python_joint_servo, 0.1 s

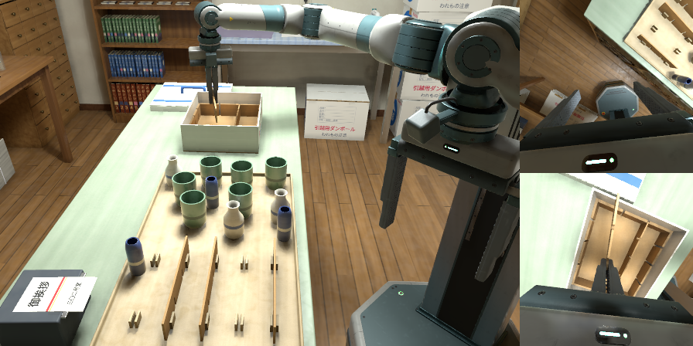R joints 101 110 -94 88 -94 96 101, 257 -812 120, 0 0 -100, -83 55 0, 3. L joints 95 24 -73 104 -81 107 -98, 550 67 257, 0 0 -100, 0 -100 0, 128. Torso joints 655. Base. Camera 1013 223 632, -58 -62 -53, -73 68 0
right.servo_j([1.763, 1.920, -1.639, 1.537, -1.647, 1.681, 1.769])
right.gripper.move(0.003)
left.servo_j([1.655, 0.412, -1.277, 1.816, -1.411, 1.867, -1.702])
left.gripper.move(0.128)
torso.move(0.655)
base.move(0.000, 0.000, 0.000)

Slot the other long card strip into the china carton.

right.servo_j([1.754, 1.924, -1.691, 1.535, -1.641, 1.622, 1.854])
right.gripper.move(0.000)
base.move(0.000, 0.000, 0.001)
